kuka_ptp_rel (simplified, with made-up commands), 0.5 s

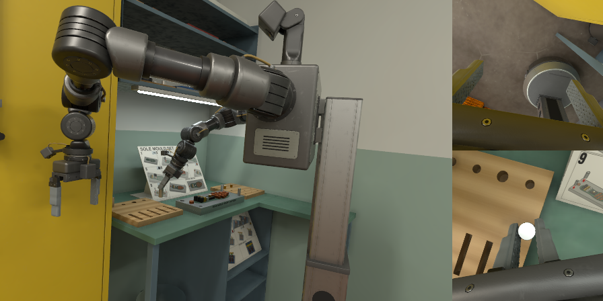R joints 86 35 -114 97 -42 -28 -49, 624 -225 102, 49 12 -86, 23 -97 0, 20. L joints 102 45 -119 100 -69 5 143, 519 362 170, 0 0 -100, 0 -100 0, 110. Torso joints 867. Base. Camera -79 934 409, 32 -94 -9, -94 -33 8

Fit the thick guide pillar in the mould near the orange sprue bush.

R: PTP_REL {A1 -0.30, A2 10.27, A3 -3.65, A4 14.33, A5 2.92, A6 -7.52, A7 -0.98}
R: GRIP(0.0)
L: PTP_REL {A1 -0.01, A2 0.02, A3 -0.02, A4 -0.15, A5 0.03, A6 0.07, A7 -0.15}
